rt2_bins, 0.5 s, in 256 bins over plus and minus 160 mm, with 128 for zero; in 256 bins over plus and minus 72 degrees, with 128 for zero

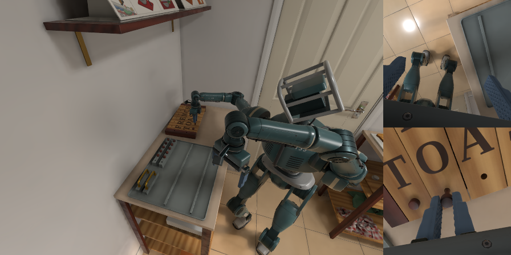R 118 -665 82, 1 0 -100, -88 -47 -1, 16. L 480 -34 359, 0 0 -100, 0 -100 0, 110. Base. Camera 814 199 854, -48 -63 -60, -79 61 -1

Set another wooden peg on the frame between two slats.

0 128 127 115 128 128 128 255 128 128 128 128 128 128 0 128 128 128
